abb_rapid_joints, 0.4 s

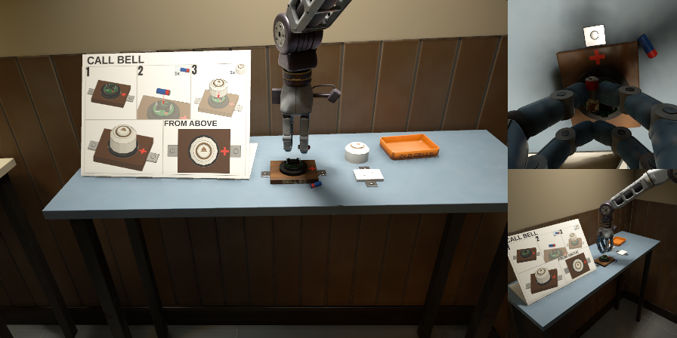R joints -23 55 73 -1 51 -149, 890 273 72, 3 0 -100, -99 12 -3, 3, tips 18 -9 146, 18 10 146, -18 5 145, -18 -4 145. Torso joints 478. Camera 121 321 456, 86 6 -50, 4 -100 -5
MoveAbsJ [-23.2,54.6,73.0,-0.8,50.6,-149.5], vmax, fine, tool0;
g_MoveTo 3.3;
Set_thumb [18.4,-9.1,145.8];
Set_index [18.4,10.2,145.5];
Set_middle [-18.4,5.2,144.9];
Set_ring [-18.4,-4.0,144.8];
Set_torso [478.4];

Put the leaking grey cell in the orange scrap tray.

MoveAbsJ [-14.7,50.6,82.6,-3.9,36.3,-126.2], vmax, fine, tool0;
g_MoveTo 0.0;
Set_thumb [18.3,19.6,128.0];
Set_index [18.4,-28.9,117.9];
Set_middle [-18.4,-31.8,116.8];
Set_ring [-18.4,32.9,116.8];
